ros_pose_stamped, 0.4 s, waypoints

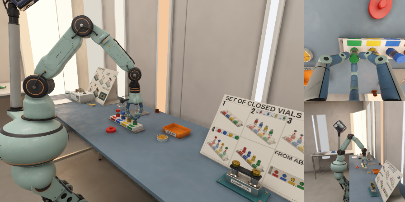R 359 -311 77, 0 0 -100, 58 82 0, 26, tips 0 -22 146, 18 10 146, -18 10 146. Base. Camera -399 -1100 491, 72 63 -28, 66 -75 2
pose: {position: {x: 0.3587, y: -0.3107, z: 0.0767}, orientation: {x: -0.304, y: -0.953, z: -0.002, w: 0.000}}
gripper: {position: 0.0255}
thumb: {thumb_x: 0.0000, thumb_y: -0.0215, thumb_z: 0.1461}
index: {index_x: 0.0176, index_y: 0.0103, index_z: 0.1461}
middle: {middle_x: -0.0179, middle_y: 0.0097, middle_z: 0.1463}
base: {forward: 0.0000, left: 0.0000, turn_left: 0.000}

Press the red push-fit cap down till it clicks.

pose: {position: {x: 0.3587, y: -0.3107, z: 0.0791}, orientation: {x: -0.304, y: -0.953, z: -0.002, w: 0.000}}
gripper: {position: 0.0320}
thumb: {thumb_x: 0.0000, thumb_y: -0.0241, thumb_z: 0.1461}
index: {index_x: 0.0208, index_y: 0.0121, index_z: 0.1460}
middle: {middle_x: -0.0213, middle_y: 0.0115, middle_z: 0.1463}
base: {forward: 0.0000, left: -0.0001, turn_left: 0.000}
